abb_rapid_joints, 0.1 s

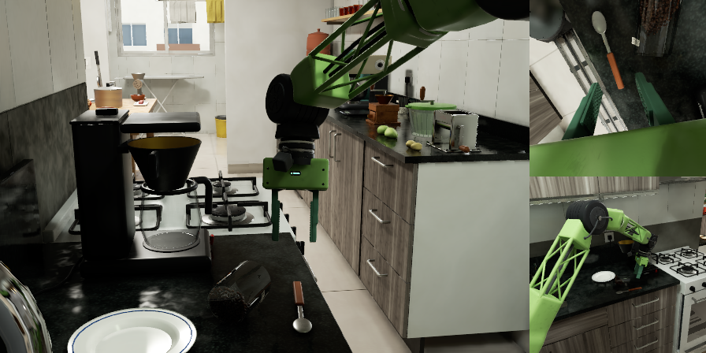R joints 13 40 80 12 75 -145, 893 -142 98, -18 25 -95, 79 61 0, 53. Torso joints 541. Base. Camera 323 553 428, 66 -72 -24, -74 -68 0
MoveAbsJ [13.0,39.7,79.5,11.9,75.0,-145.0], vmax, fine, tool0;
g_MoveTo 52.5;
Set_torso [541.1];
Set_base [0.0,0.0,0.0];

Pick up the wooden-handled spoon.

MoveAbsJ [12.1,38.4,84.4,7.1,66.4,-146.6], vmax, fine, tool0;
g_MoveTo 47.7;
